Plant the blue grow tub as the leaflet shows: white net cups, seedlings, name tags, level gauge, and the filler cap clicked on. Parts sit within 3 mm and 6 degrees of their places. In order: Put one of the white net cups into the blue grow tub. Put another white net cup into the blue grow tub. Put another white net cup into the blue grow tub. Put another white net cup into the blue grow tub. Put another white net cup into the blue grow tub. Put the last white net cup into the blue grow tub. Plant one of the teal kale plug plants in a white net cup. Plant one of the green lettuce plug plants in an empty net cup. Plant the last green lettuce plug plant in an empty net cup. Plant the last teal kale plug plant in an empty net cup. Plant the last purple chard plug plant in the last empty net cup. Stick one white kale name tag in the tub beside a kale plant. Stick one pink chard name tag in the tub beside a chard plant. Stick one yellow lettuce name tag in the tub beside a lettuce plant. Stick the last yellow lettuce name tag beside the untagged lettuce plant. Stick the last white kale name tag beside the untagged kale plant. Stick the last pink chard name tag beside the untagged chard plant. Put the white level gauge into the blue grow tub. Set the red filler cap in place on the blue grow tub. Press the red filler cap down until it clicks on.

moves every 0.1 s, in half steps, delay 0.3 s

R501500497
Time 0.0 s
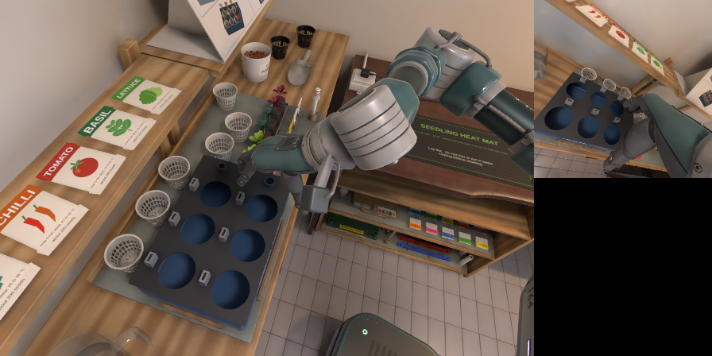C554 R507606320500600500413500550096t515488623i521606624m504606625r487607622l472604602e580577371

hold
R502502495497500499500
R504506489493502499500e503500503
R506510484486502498500e506498504
R510512480480504496500e510500508
R512516474475504494500e514500511
R514518469467506491500e517498512
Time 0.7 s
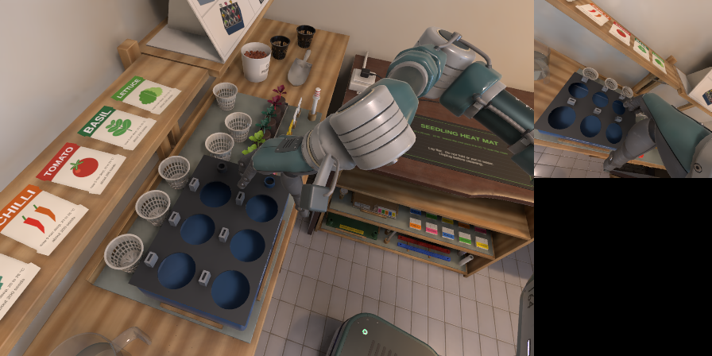C554 R508607318500600496414502550096t515488623i521606624m504606625r487607622l472604602e580577371

R519516465460510490500e520502515
R521514459455514488500e519500513
R524512456451518485500e523502516
R524504451446522483500e525500517
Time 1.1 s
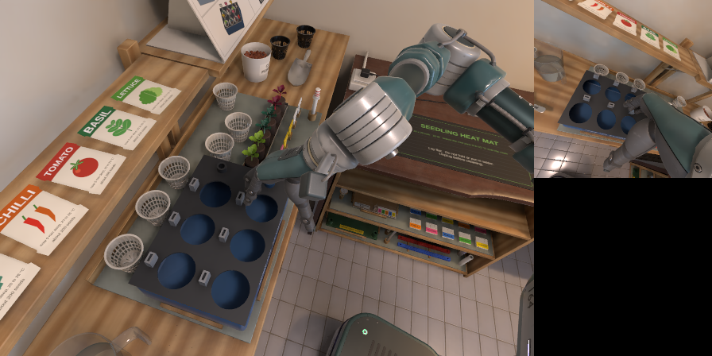C554 R511611312505597475416517551096t515488623i521606624m504606625r487607622l472604602e583576373

R526496451440526479500e528502518
R526486451434532476500e530500517
R520478453429538471500e533500518
R514466458425544466500e535502519
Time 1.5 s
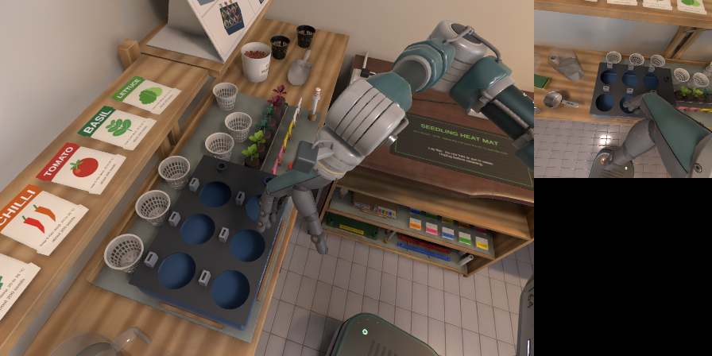C554 R515612302509580441427545551096t515488623i521606624m504606625r487607622l472604602e587576376

R506454466423548463500e534502517
R497444479419554458500e540504519
R486438493416558453500e539504517
R475436512415562449500e541504516
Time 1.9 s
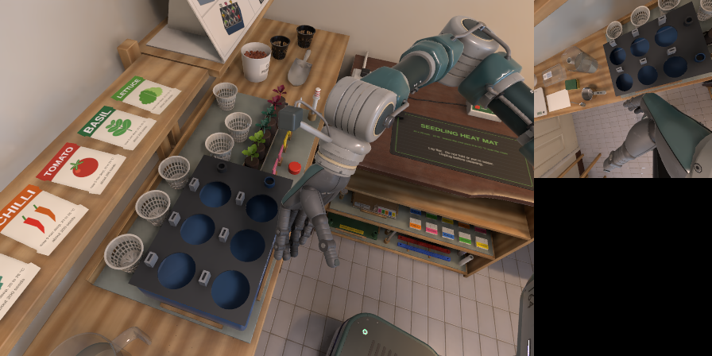C554 R519605292500538407454582534096t515488623i521606624m504606625r487607622l472604602e594576380

R464436532413564446500e546506518
R456442553411566440500e545506517
R453454575408568439500e550506517
R451468593407568437500e549506515
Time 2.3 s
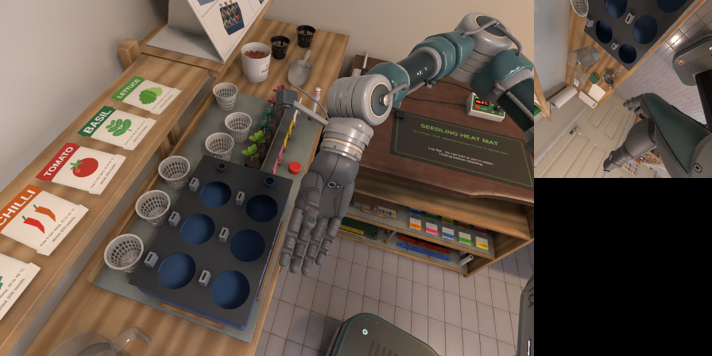C554 R514590292462486409492599488096t515488623i521606624m504606625r487607622l472604602e602576383

R455486611407568437500e551508514
R461506624407568437500e547510511
R472526630405570438500e546510509
R484544633406570440500
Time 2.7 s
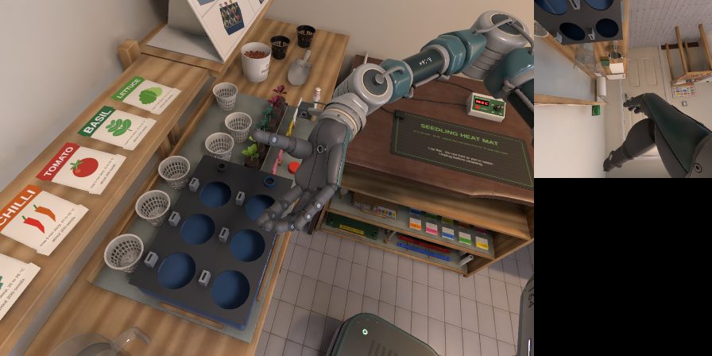C554 R502580311415467458511567427096t515488623i521606624m504606625r487607622l472604602e611576386

R501560630410568443500
R515572623414566447500
R527582611419564449500
R539588599424562451500e534508502
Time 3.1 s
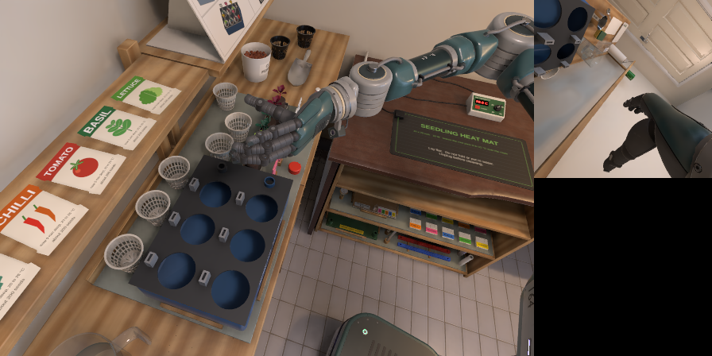C554 R496588342402503518482504402096t515488623i521606624m504606625r487607622l472604602e621577388

R549588583430560453500
R560588567435558455500
R564580552441554459500
R566576538448548460500
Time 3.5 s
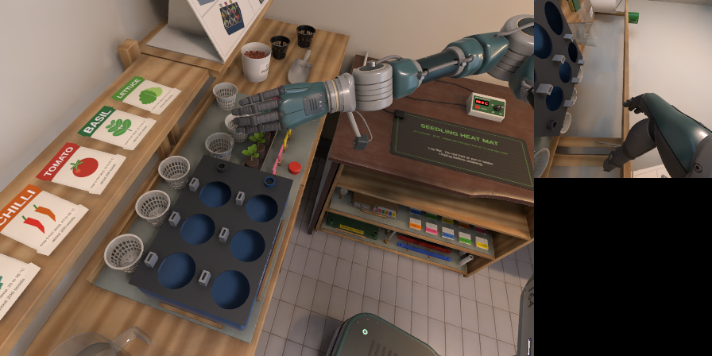C554 R503608367428555541436468430096t515488623i521606624m504606625r487607622l472604602e629579389

R565568527455544464500
R563560517458540467500
R559552508462534469500
R554542502468530473500
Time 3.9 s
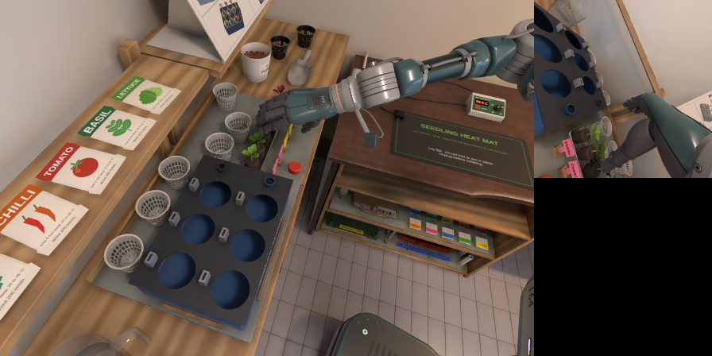C554 R517627377464588531408471474096t515488623i521606624m504606625r487607622l472604602e636580389

R547534498474526477500
R540526495480520481500
R531520495483514483500
R522512494488510488500
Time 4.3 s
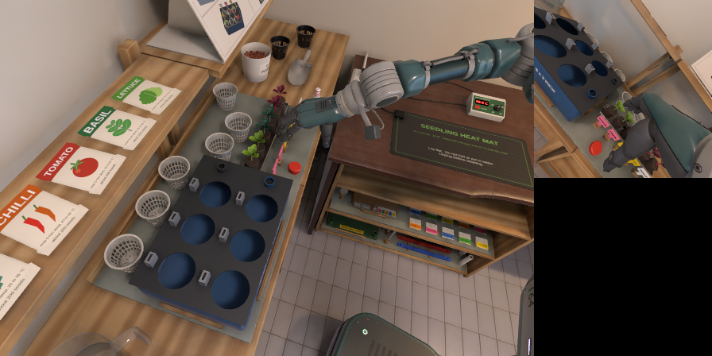C554 R530638379489599511401488504096t515488623i521606624m504606625r487607622l472604602e640582389

R514506496493506494500
hold
hold
hold
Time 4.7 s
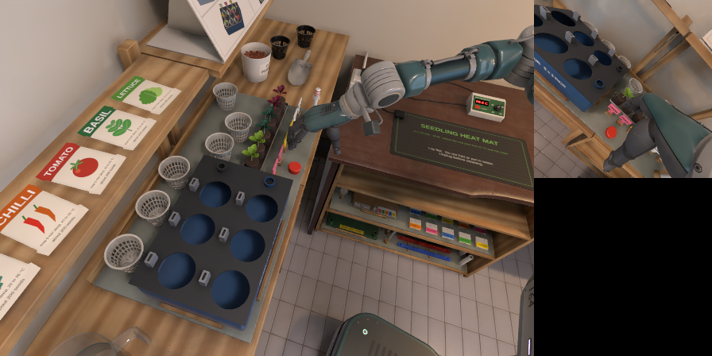C554 R536642378500600500401500514096t515488623i521606624m504606625r487607622l472604602e642582389

hold
hold
R500498496
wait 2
R500498496
hold
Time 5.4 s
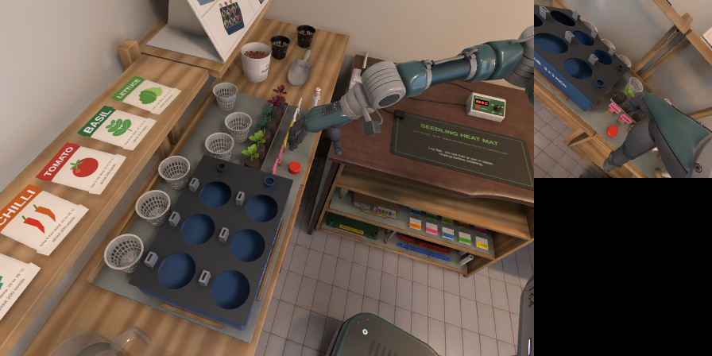C554 R537642378500600500401500514096t515488623i521606624m504606625r487607622l472604602e642582389

hold
B506498500
B517496500
B530492500
B540490500
R496502502 B546488500
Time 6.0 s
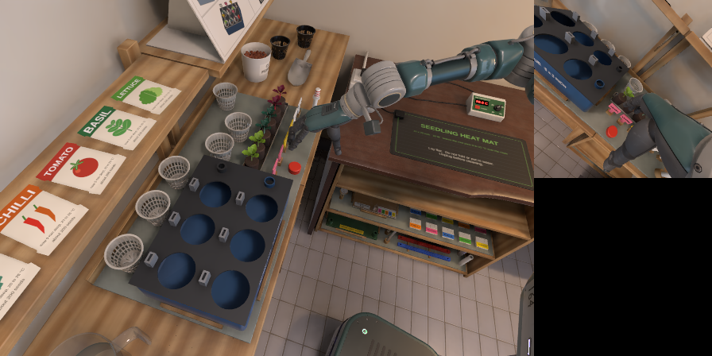C554 R536641378500600500401500514096t515488623i521606624m504606625r487607622l472604602e641582389

B547488500
B544488500
B537490499
B526493499
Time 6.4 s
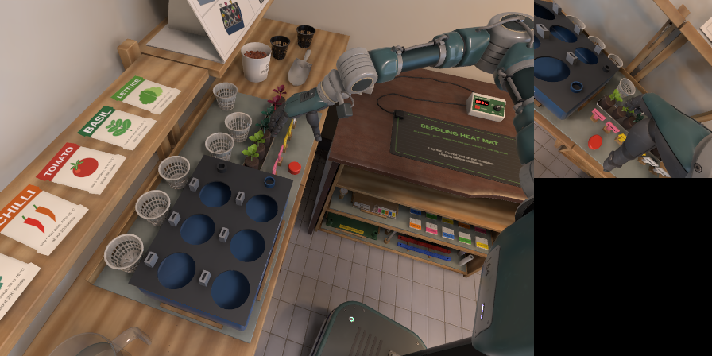C554 R523642391500600500401500514096t515488623i521606624m504606625r487607622l472604602e630582400

B513497500
hold
hold
hold
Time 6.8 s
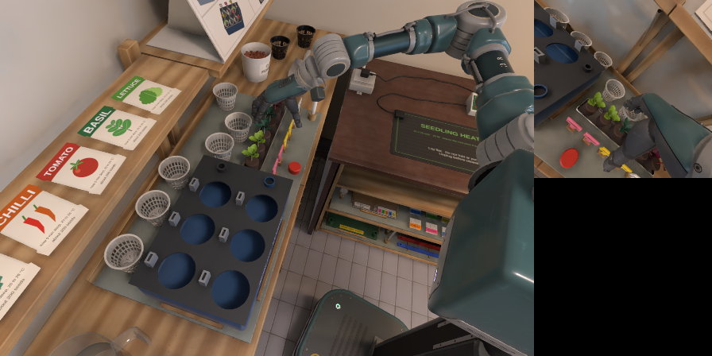C554 R513642402500600500401500515096t515488623i521606624m504606625r487607622l472604602e619582412

hold
hold
hold
hold
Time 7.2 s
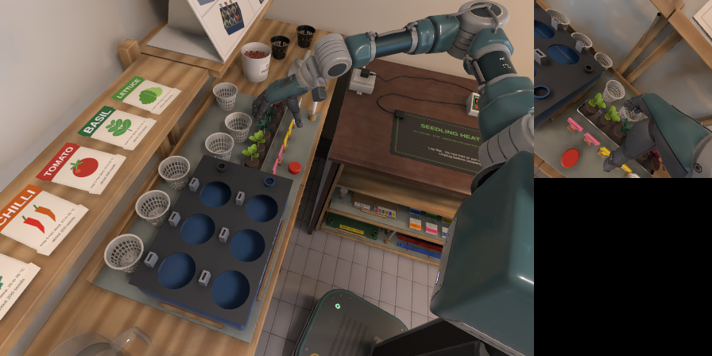C554 R513642401500600500401500514096t515488623i521606624m504606625r487607622l472604602e619582412

hold
hold
Ri499500500m500491500r500498500
Ri497500500m500470494r500475500l501490505
Ri495500500m501447474r501445484l504460505
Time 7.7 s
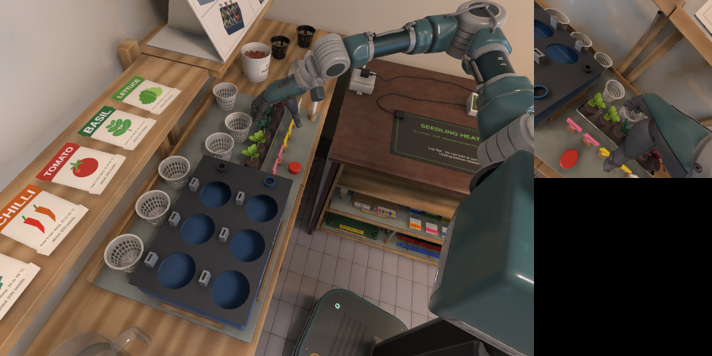C554 R513642401500600500401500514096t515488623i521606624m504606625r487607622l472604602e618582413

Ri495500500m502450454r502441459l507438483
Rm502471457r502463446l506449456
Rr501488463l503476457
Rr501499485l500498474
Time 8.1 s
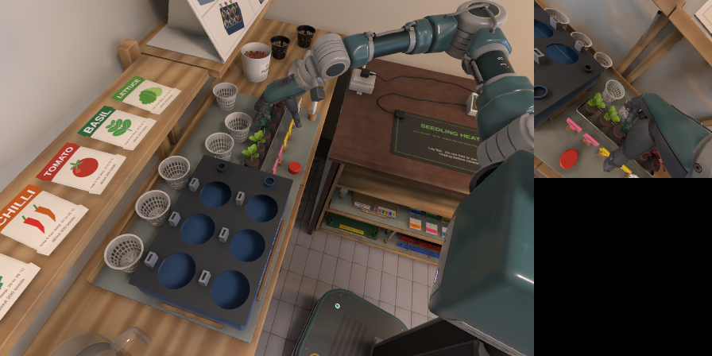C554 R513642401500600500401500514080t515488623i517605624m505561609r488564614l474576610e618582413

Rr501500496l500500494
Rl501500498
Rr500500499l501500498
Rl501500498
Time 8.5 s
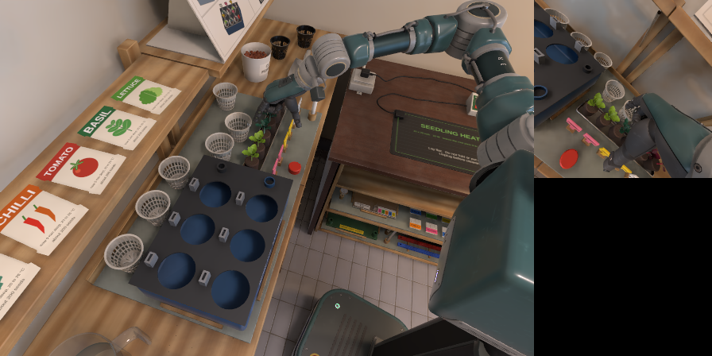C554 R513642401500600500401500514072t515488623i515605624m506544575r490540568l478539562e618582413

Rl500500499
Rl500501499
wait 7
R489496514507494501500
R477492531512490503500
R462498551520484504500
R454508563524480504500
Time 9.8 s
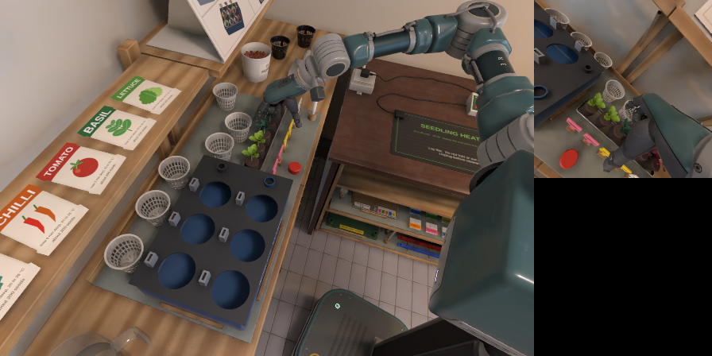C554 R513642401500600500401500514072t515488623i515605624m506544574r490540566l479539560e618582413

R451516571527476505500
R450518572528476507500
R450518574529476506500e458502500
R450520574529478506500
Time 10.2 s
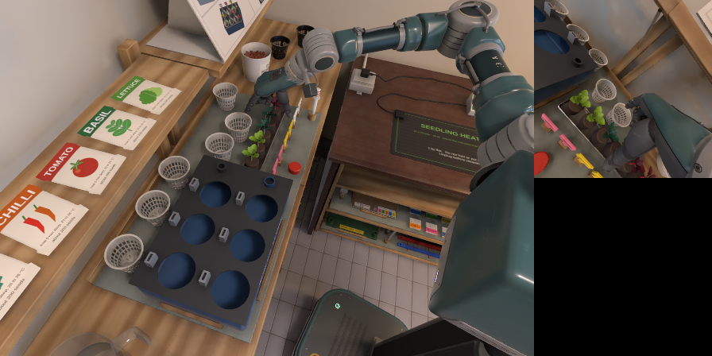C554 R506642412497599513400496503072t515488623i515605624m506544574r490540566l479539560e613582413

R450520574529478506500
R451522571528476507500
R450522572528476507500
R449522575528476507500
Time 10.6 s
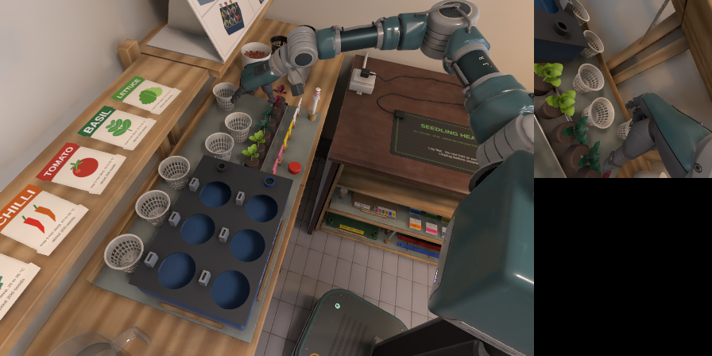C554 R494646429489595531401494485072t515488623i515605624m506544574r490540566l479539560e603583413

R446524574529476504500
R448522568526478503500
R456520553521482502500
R470516536513488500500
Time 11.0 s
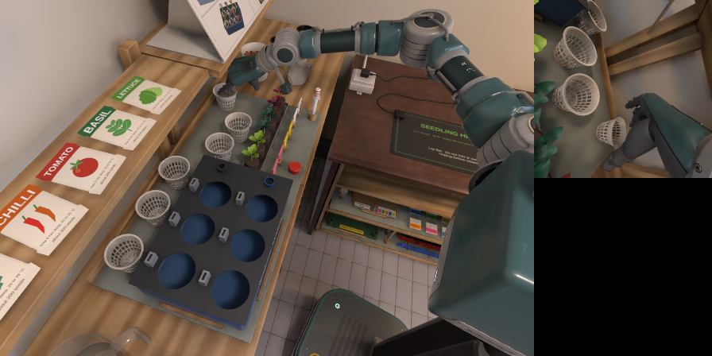C554 R483651445479586546406494467072t515488623i515605624m506544574r490540566l479539560e592589412

R485510516
R496504502
hold
R502498495
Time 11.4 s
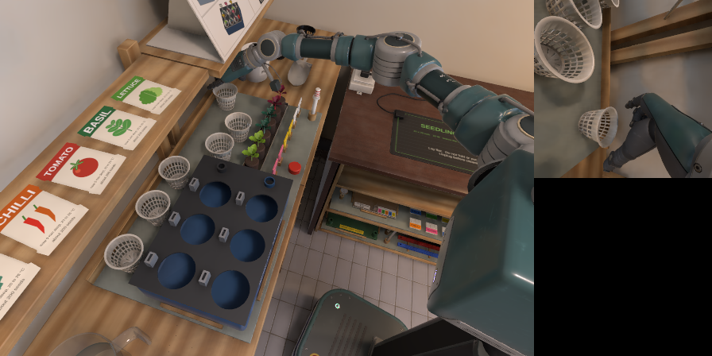C554 R473655458472579554411499455072t515488623i515605624m506544574r490540566l479539560e579599408

hold
hold
hold
hold
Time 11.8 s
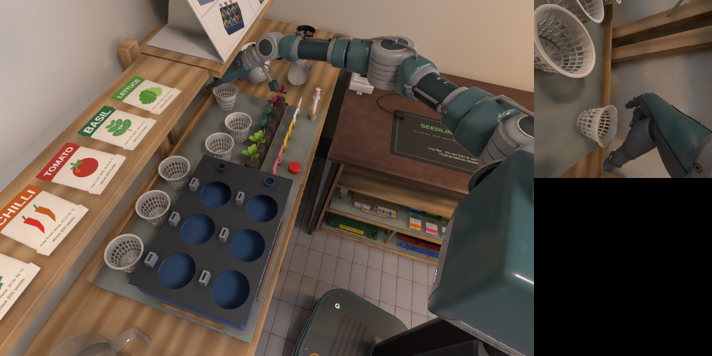C554 R473656459472579555411499455072t515488623i515605624m506544574r490540566l479539560e578600407

hold
R504496494
hold
hold
R502498495
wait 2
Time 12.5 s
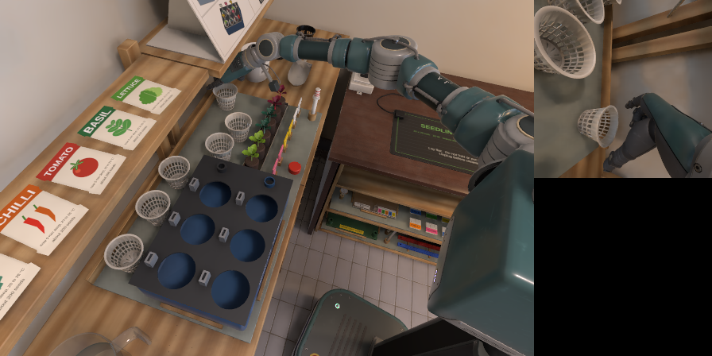C554 R473656459472579555411499455072t515488623i515605624m506544574r490540566l479539560e578600407

R500510496t500503501i500497501
R499522494
R499530494
R500528496e485512492
R500518496e486510493
R501504497
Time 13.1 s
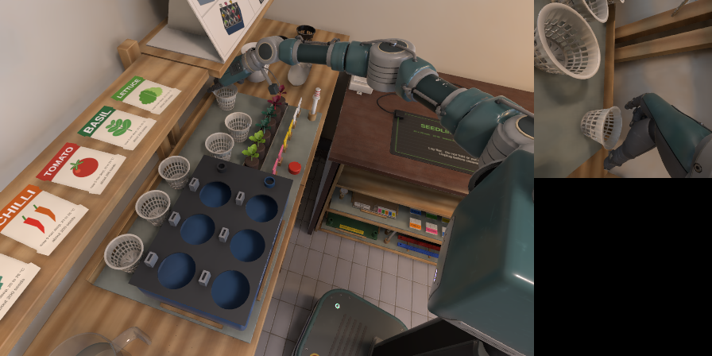C554 R473660458472579555411499455068t515490624i515603624m506544574r490540566l479539560e578602407

hold
hold
Rt500503501i500494501
R502498495t500508501i500489501
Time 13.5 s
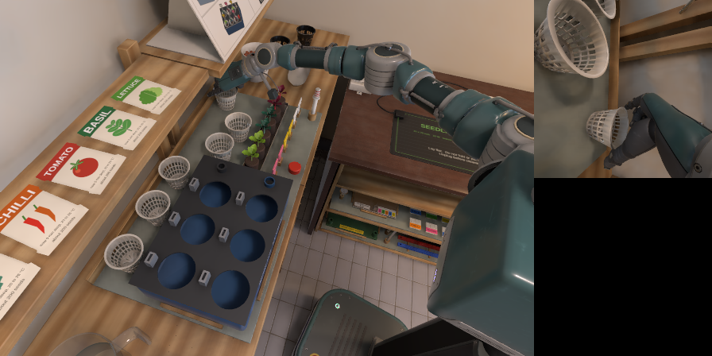C554 R473663459472579555411499455068t515491624i515603625m506544574r490540566l479539560e576603406

Rt500512500i500487500
Rt500510500i500496500
Rt500501500
Ri500496501m500500498r500500498l500500499
R502492495i500494501m500500497r500500497l500500497
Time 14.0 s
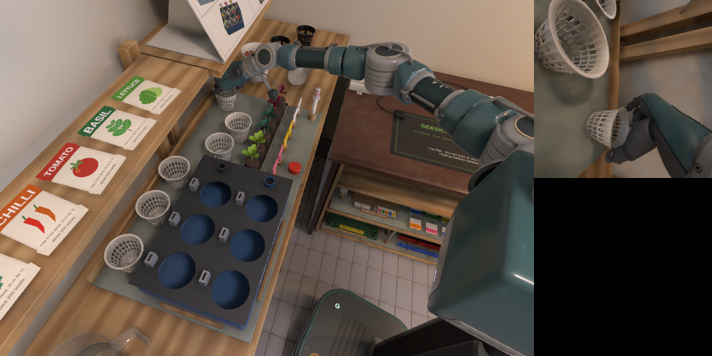C554 R473663458472579555411499455054t516499625i515592625m506544574r490540566l479539560e576603406

R503474488t499502500i500494500m500500497r500500497
R502454475503500501500t499504500i500497500m500500497r500500497l500500497
R502440448504500505500m500500497r500501498l500501498
R501436422503500507500t500505501i500497500r500501498
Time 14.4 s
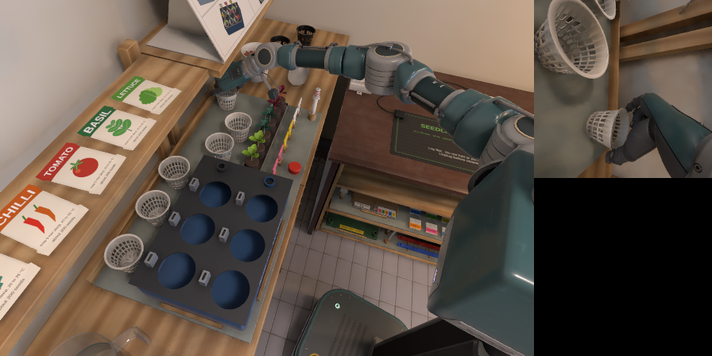C554 R473662458472579555411499455055t516498625i515590626m506544572r490540564l479539558e576603406

R502438404503498507500
R501442398503498505500m500500499e526438508
R503454393500500504500
R507464387500500504500
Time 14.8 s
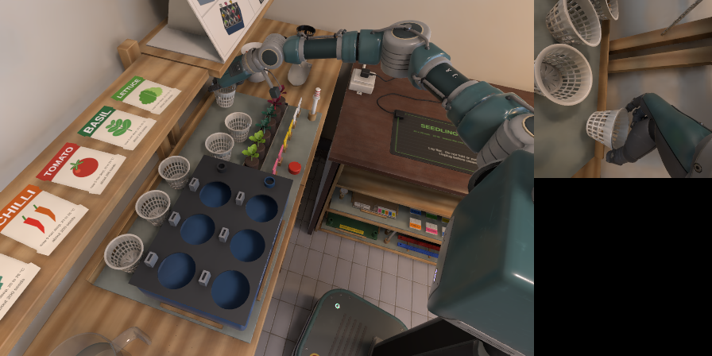C554 R473650447469576557411497454053t515499625i515590626m506544569r490541561l478540555e584593410

R511476385502500504500
R513480386
R514482388
R511480387
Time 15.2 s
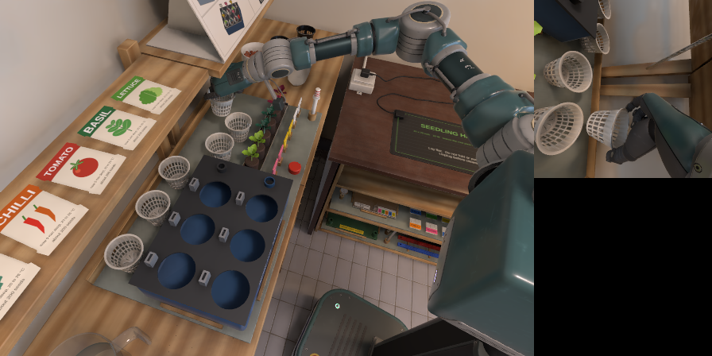C554 R473641424465574558412495453052t515500625i515589625m506544568r490541561l478540555e590584411

R509478386499500498500
R507474387498500496500e471488494
R505472387498500496500e457480487
R501472387497502495500
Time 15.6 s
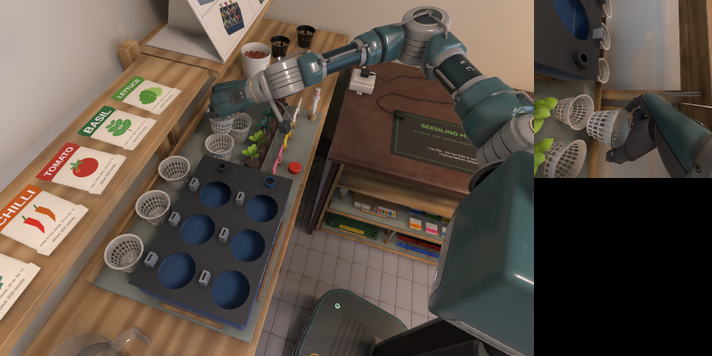C554 R476637401465574558412495453052t515500625i515589625m506544568r490541561l478540555e591586412

R501482387497502493500
R498486386497500495500
R499504388497500495500
R498516395497502495500e425502462
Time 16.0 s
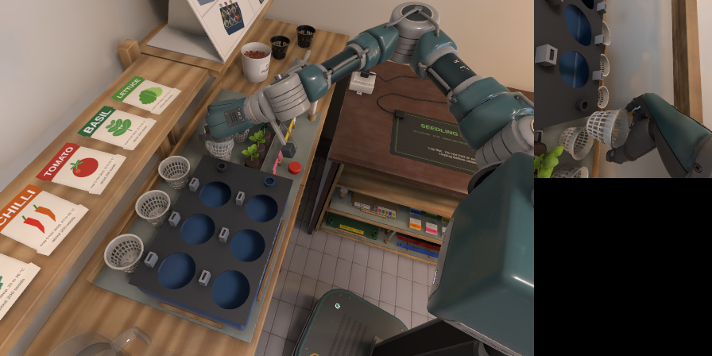C554 R477632378468576557411497454052t515500625i515589625m506544568r490541561l478540555e582584409

R497526418
R495526443499500498500
R500518471t501503500
R500508491
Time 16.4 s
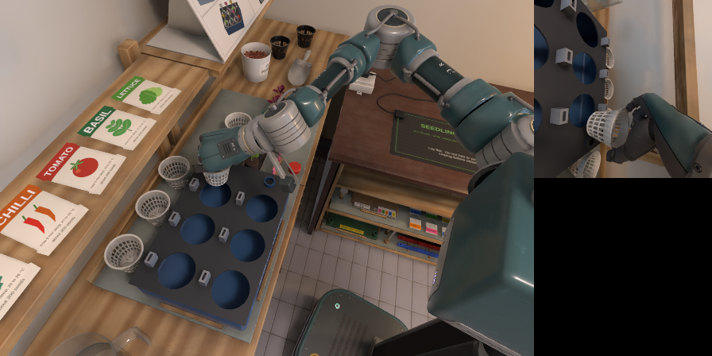C554 R476634355471578556411499455052t515500625i515589625m506544568r490541561l478540555e567583403

R501502497
hold
Rt500503500i500496500
hold
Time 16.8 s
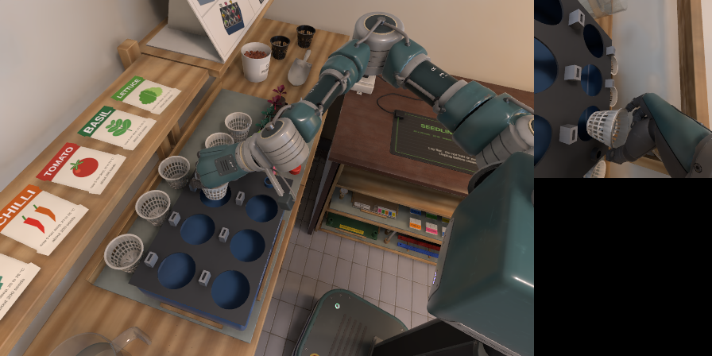C554 R476637350472578555411499455051t516500625i515589625m506544568r490541561l478540555e561585399

hold
Rt500505500i500496500
hold
hold
R501500497t499505500i500495500
